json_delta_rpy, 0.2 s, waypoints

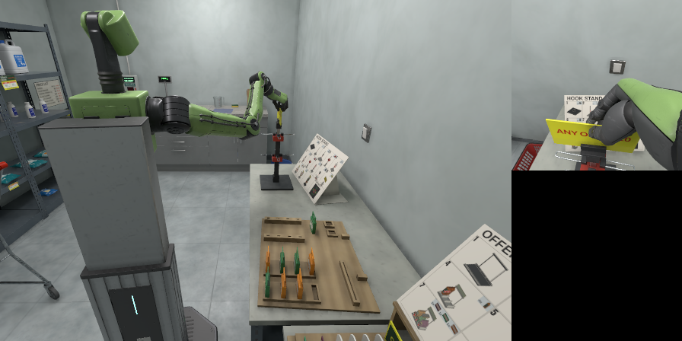R 548 -652 1306, 50 -17 -85, -29 -96 3, 0, tips 14 39 124, 25 50 125, 5 53 125, -10 43 56. Base. Camera -816 -297 1579, 90 -15 -42, -16 -99 1

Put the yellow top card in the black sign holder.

{"arm": {"position": {"x": -0.1, "y": -0.3, "z": -2.0}, "rotation": {"roll": 0.0, "pitch": -0.1, "yaw": 0.0}, "thumb": {"thumb_x": 2.6, "thumb_y": 21.2, "thumb_z": -8.9}, "index": {"index_x": -4.9, "index_y": -11.4, "index_z": -4.7}, "middle": {"middle_x": 0.5, "middle_y": -11.1, "middle_z": -6.3}, "ring": {"ring_x": 0.0, "ring_y": 0.1, "ring_z": 0.0}}}
